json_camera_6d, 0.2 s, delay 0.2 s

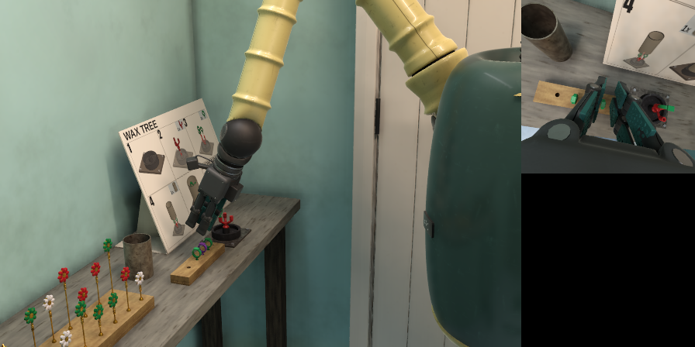R -134 107 1413, -40 79 46, 42 -28 86, 18. Camera 608, -2 -95 -30
{"arm": {"position": [-0.134, 0.107, 1.413], "rotation": [-0.814, -0.539, 0.216, 0.417, -0.284, 0.863], "gripper": 0.018}}

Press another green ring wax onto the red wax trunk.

{"arm": {"position": [-0.135, 0.111, 1.411], "rotation": [-0.838, -0.518, 0.168, 0.354, -0.284, 0.891], "gripper": 0.018}}
